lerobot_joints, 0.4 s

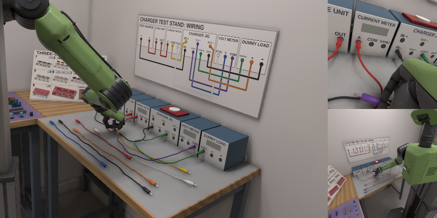R joints -24 45 106 -80 121, 321 -486 21, 26 -4 -97, -10 -100 2, 0, tips 18 36 106, 19 53 108, 7 43 66, -10 41 58. Torso joints 824. Base. Camera -880 -225 536, 88 -36 -31, -35 -93 11
{"j1.pos": -24.3, "j2.pos": 44.9, "j3.pos": 106.4, "j4.pos": -79.9, "j5.pos": 120.6, "grip.pos": 0, "thumb_x.pos": 17.6, "thumb_y.pos": 36.4, "thumb_z.pos": 106.0, "index_x.pos": 19.1, "index_y.pos": 52.7, "index_z.pos": 107.7, "middle_x.pos": 6.5, "middle_y.pos": 43.5, "middle_z.pos": 66.4, "ring_x.pos": -9.8, "ring_y.pos": 40.9, "ring_z.pos": 58.2, "t1.pos": 823.9, "forward.pos": 0.0, "left.pos": 0.0, "turn_left.pos": 0.0}

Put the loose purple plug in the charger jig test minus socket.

{"j1.pos": -8.6, "j2.pos": 43.0, "j3.pos": 97.7, "j4.pos": -93.5, "j5.pos": 126.2, "grip.pos": 1, "thumb_x.pos": 17.9, "thumb_y.pos": 40.6, "thumb_z.pos": 103.8, "index_x.pos": 20.0, "index_y.pos": 48.6, "index_z.pos": 105.5, "middle_x.pos": 6.5, "middle_y.pos": 44.5, "middle_z.pos": 64.4, "ring_x.pos": -9.8, "ring_y.pos": 41.7, "ring_z.pos": 56.9, "t1.pos": 823.9, "forward.pos": 0.0, "left.pos": 0.0, "turn_left.pos": 0.0}
